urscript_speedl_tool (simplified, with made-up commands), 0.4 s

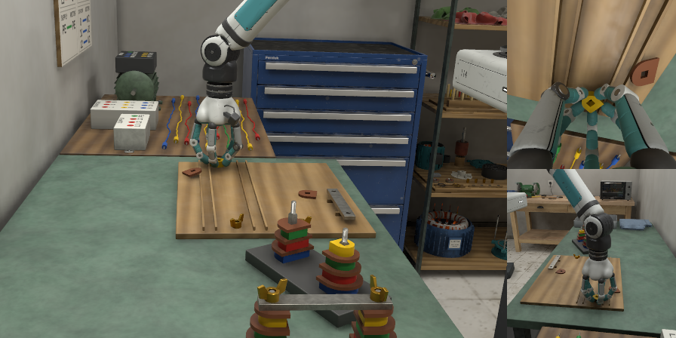R -66 421 1378, 0 100 0, -85 0 52, 31, tips 0 -22 146, 20 -6 147, 14 20 145, -12 19 147, -18 -6 146. Base. Camera 451, 1 31 95, 100 -4 0

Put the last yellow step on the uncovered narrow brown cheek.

speedl(in_tool([-0.001, -0.001, -0.050, 0.00, 0.00, 0.00]), a=5)
rq_move(233)
set_thumb([0.000, 0.000, 0.000])
set_index([0.000, 0.000, 0.000])
set_middle([0.004, 0.001, 0.001])
set_ring([-0.004, -0.001, 0.002])
set_little([0.000, 0.000, 0.000])
set_base([0.000, 0.000, 0.000])
